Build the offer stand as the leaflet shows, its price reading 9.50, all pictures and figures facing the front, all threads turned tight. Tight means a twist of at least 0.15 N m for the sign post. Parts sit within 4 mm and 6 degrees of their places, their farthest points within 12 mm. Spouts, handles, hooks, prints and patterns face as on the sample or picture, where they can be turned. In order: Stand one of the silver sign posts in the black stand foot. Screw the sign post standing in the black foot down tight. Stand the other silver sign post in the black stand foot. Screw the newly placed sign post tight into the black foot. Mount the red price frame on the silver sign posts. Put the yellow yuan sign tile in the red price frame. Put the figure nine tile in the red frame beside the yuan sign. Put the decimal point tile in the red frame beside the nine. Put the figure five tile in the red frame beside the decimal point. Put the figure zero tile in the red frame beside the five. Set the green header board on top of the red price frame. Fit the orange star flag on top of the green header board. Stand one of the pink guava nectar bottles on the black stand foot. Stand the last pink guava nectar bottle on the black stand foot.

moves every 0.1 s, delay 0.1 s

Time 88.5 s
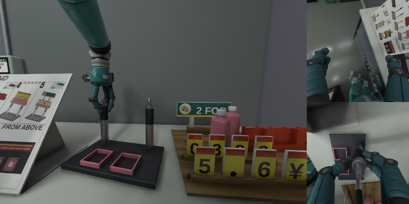C506 R453517351500600500527500596019t500482645i512518646m488518646e478456281 L394464224464587535545483588126t500575645i512426647m488426647e408447137 E454506

R500500500500554500500
R500500501499555500500
R500500501499554500500
R501500500500555500500
R501500500500555499500
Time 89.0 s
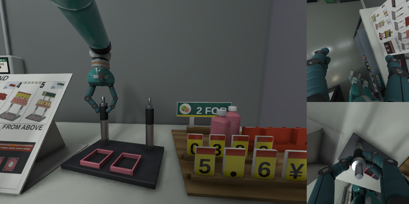C506 R453518351500600500598500519018t500482645i512518646m488517646e477460280 L394464224464587535545483588126t500575645i512426647m488426647e408447137 E454506

R501500500500554499500
R501500500500554500500
R501500500500554500500e500500501
R501500500499554500500
R501500500499555500500
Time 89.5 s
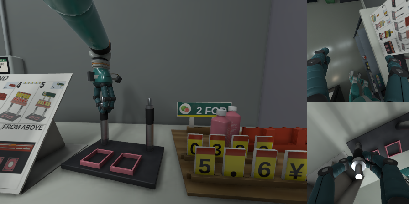C506 R453518351500600500575500433018t500482645i512517646m488517646e477461281 L394464224464587535545483588126t500575645i512426647m488426647e408447137 E454506

R502500499500555499500
R502500499500555499500
R501500499499554500500
R502500499499554500500
R502500499500554500500
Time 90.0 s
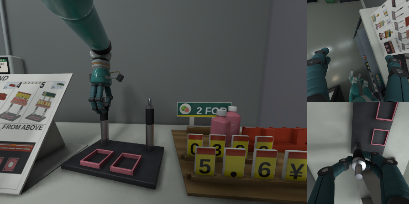C506 R454518352500600500472500404018t500482645i512517646m488517646e476464281 L394464224464587535545483588126t500575645i512426647m488426647e408447137 E454506

R501500498500555499500
R501500498499554500500e500499499
R501500498499554500500
R501500498500554500500
R500500498500555499500
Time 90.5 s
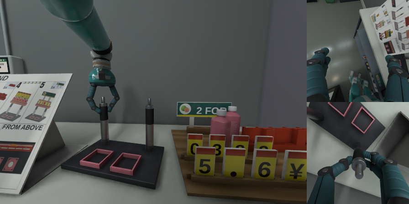C506 R454518351500600500403500474018t500482645i512517646m488517646e476465280 L394464224464587535545483588126t500575645i512426647m488426647e408447137 E454506

R500500498500555500500
R500500498500554500500
R500500498499550500500
R500500499499532500500
hold
